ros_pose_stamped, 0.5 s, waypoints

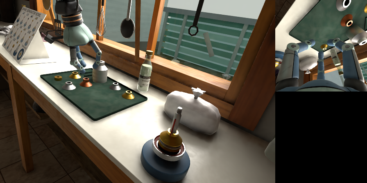R 364 184 146, 29 13 -95, 56 78 28, 39, tips 0 -28 147, 24 14 147, -24 13 147. Base. Camera 326 -441 351, 34 84 -41, 94 -30 16
pose: {position: {x: 0.3640, y: 0.1843, z: 0.1459}, orientation: {x: 0.311, y: 0.936, z: 0.107, w: 0.122}}
gripper: {position: 0.0392}
thumb: {thumb_x: 0.0000, thumb_y: -0.0277, thumb_z: 0.1469}
index: {index_x: 0.0237, index_y: 0.0140, index_z: 0.1470}
middle: {middle_x: -0.0241, middle_y: 0.0134, middle_z: 0.1468}
base: {forward: 0.0000, left: 0.0000, turn_left: 0.000}

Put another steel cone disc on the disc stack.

pose: {position: {x: 0.3026, y: 0.2946, z: 0.0760}, orientation: {x: 0.345, y: 0.939, z: 0.001, w: 0.002}}
gripper: {position: 0.0389}
index: {index_x: 0.0237, index_y: 0.0141, index_z: 0.1469}
middle: {middle_x: -0.0242, middle_y: 0.0135, middle_z: 0.1467}
